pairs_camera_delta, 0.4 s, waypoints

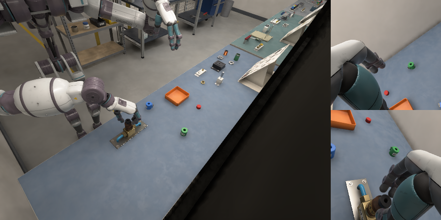R -195 52 833, -11 65 75, 99 2 13, 34, tips 21 31 153, 34 85 155, 9 85 155. L -5 -350 811, -9 66 75, -68 -60 44, 119, tips 21 14 152, 30 -130 154, 6 -130 154. Camera 804, 9 -65 -75

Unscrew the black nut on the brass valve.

R: rotation rx=-5.1 ry=+28.6 rz=+32.4 grip=-1 thumb thumb_x=+0 thumb_y=+0 thumb_z=+0 index index_x=+0 index_y=+0 index_z=+0 | L: position x=+1 y=+0 z=-1 rotation rx=+0.1 ry=-0.1 rz=+0.0
